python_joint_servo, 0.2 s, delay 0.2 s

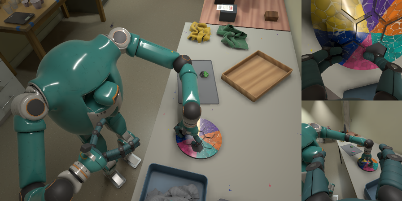R joints 39 43 8 115 124 -75 51, 378 -124 343, -5 100 -7, 100 5 4, 126, tips 0 -75 146, 12 74 147, -12 74 147. L joints 68 42 -52 90 -110 97 51, 497 147 20, 0 0 -100, 100 -8 0, 46, tips 0 35 133, 12 -29 131, -12 -29 131. Torso joints 476. Base. Camera 705 -303 937, -43 45 -78, 78 62 -6
right.servo_j([0.676, 0.752, 0.147, 2.014, 2.170, -1.312, 0.893])
right.gripper.move(0.126)
right.move_thumb(0.000, -0.075, 0.146)
right.move_index(0.012, 0.074, 0.147)
right.move_middle(-0.012, 0.074, 0.147)
left.servo_j([1.186, 0.732, -0.908, 1.572, -1.923, 1.688, 0.886])
left.gripper.move(0.046)
left.move_thumb(0.000, 0.035, 0.133)
left.move_index(0.012, -0.029, 0.131)
left.move_middle(-0.012, -0.029, 0.131)
torso.move(0.476)
base.move(0.000, 0.000, 0.000)

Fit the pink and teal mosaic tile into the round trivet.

left.servo_j([1.188, 0.792, -0.888, 1.635, -1.882, 1.712, 0.817])
left.gripper.move(0.052)
left.move_thumb(0.000, 0.035, 0.132)
left.move_index(0.012, -0.034, 0.133)
left.move_middle(-0.012, -0.034, 0.133)
